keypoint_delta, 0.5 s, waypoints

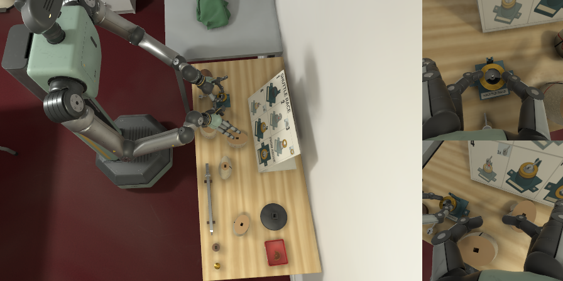R 20 1400 639, 59 73 35, 51 -1 -86, 31, tips 0 -26 129, 23 103 129, 0 23 130, -23 100 132. L -2 1478 811, 64 76 -11, -17 1 -98, 33, tips 0 26 145, 23 -100 132, 0 -24 145, -23 -100 132. Base. Camera 1548, -3 94 35, 100 4 0

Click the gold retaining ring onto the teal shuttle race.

R502501500502500496497500504t500499500i500500500m500500500r500503497 L502501500497502496499502505t500500500i500497497m500500502r500497497 B500500500
